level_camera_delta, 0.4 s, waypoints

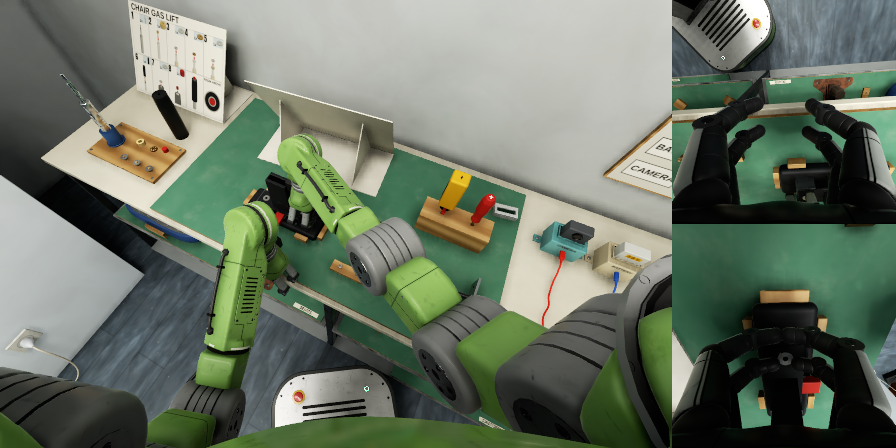R -76 753 461, 0 100 0, -45 0 -89, 0, tips 18 -8 130, 18 5 130, -18 15 131, -18 -13 131. L -150 733 275, 0 100 0, -84 0 53, 46, tips 18 31 147, 18 -31 147, -18 -31 147, -18 31 146. Base. Camera 815, 0 86 50, 100 0 0

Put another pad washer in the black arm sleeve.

R500501499500500500512t500490502i500513501m500504500r500494500 L500500500500500500501t500500500i500499500m500499500r500501500 B500500500
